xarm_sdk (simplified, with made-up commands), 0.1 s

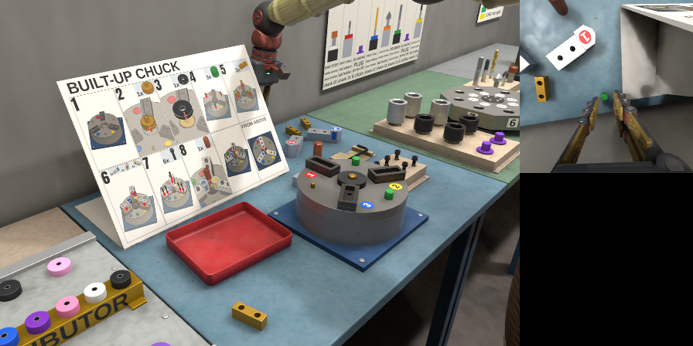R 864 203 53, 3 15 -99, -18 97 14, 30. Camera -93 780 507, 75 -47 -47, -53 -85 1
arm.set_servo_cartesian([864.0, 203.1, 52.8, 171.8, 3.2, -170.1])
arm.set_gripper_position(191)

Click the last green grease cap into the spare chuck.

arm.set_servo_cartesian([864.1, 201.7, 40.5, 171.8, 3.2, -170.1])
